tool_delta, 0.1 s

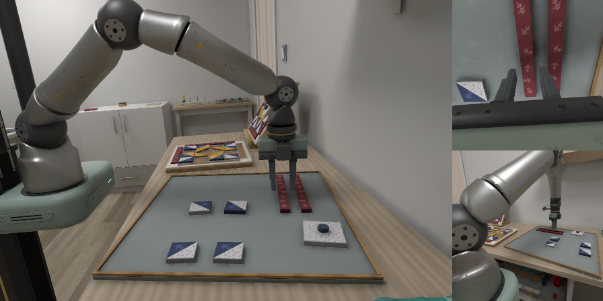R 119 286 670, 0 100 0, 99 0 -11, 34. Base. Camera 337, -2 27 96, 100 7 0

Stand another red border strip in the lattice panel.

R501500520500500500500 B500500500
